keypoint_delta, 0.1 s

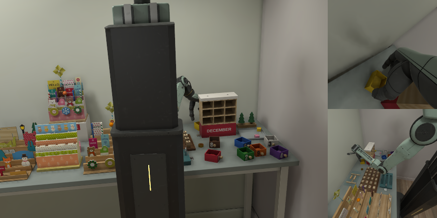R 186 706 1849, 4 100 -8, 91 0 42, 50, tips 19 9 148, 20 103 150, 8 53 90, -13 48 79. Base. Camera 781, -2 33 94, 100 5 0

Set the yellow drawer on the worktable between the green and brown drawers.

R500510500496500498504500502t500500500i500501500m500500500r500500500 B500500500
